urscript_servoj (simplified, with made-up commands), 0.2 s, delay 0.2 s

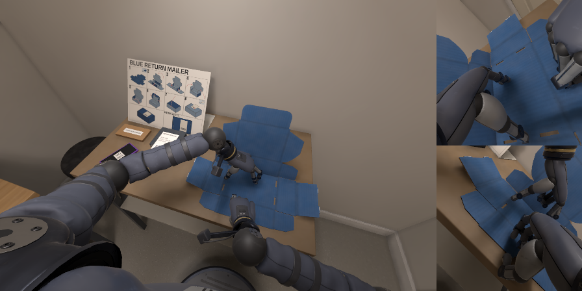R joints 24 20 -79 123 -14 -89 66, 347 34 5, 13 3 -99, 96 26 13, 18, tips 17 24 106, 17 70 108, 6 43 74, -10 40 66, -22 39 60. L joints 42 31 -58 97 69 -64 -31, 484 40 23, 1 0 -100, -19 98 0, 96, tips 15 12 123, 23 -102 126, 6 -107 125, -10 -40 66, -21 -39 60. Torso joints 725. Base. Head 17 49. Camera 125 23 614, 63 20 -75, 30 -96 0
right: servoj([0.4161, 0.3412, -1.3866, 2.1416, -0.2420, -1.5559, 1.1518])
right: rq_move(208)
right: set_thumb([0.017, 0.024, 0.106])
right: set_index([0.017, 0.070, 0.108])
right: set_middle([0.006, 0.043, 0.074])
right: set_ring([-0.010, 0.040, 0.066])
right: set_little([-0.022, 0.039, 0.060])
left: servoj([0.7412, 0.5368, -1.0124, 1.6859, 1.1974, -1.1100, -0.5334])
left: rq_move(0)
left: set_thumb([0.015, 0.012, 0.123])
left: set_index([0.023, -0.102, 0.126])
left: set_middle([0.006, -0.107, 0.125])
left: set_ring([-0.010, -0.040, 0.066])
left: set_little([-0.021, -0.039, 0.060])
set_torso([0.725])
set_base([0.000, 0.000, 0.0000])
set_head([0.3009, 0.8517])

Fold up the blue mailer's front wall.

right: servoj([0.4092, 0.3476, -1.3852, 2.0958, -0.2449, -1.5041, 1.1636])
right: set_thumb([0.017, 0.025, 0.106])
right: set_little([-0.021, 0.038, 0.059])
left: servoj([0.7088, 0.5165, -1.0261, 1.6116, 1.1937, -1.0616, -0.5958])
left: set_index([0.024, -0.107, 0.124])
set_base([0.000, 0.000, -0.0003])
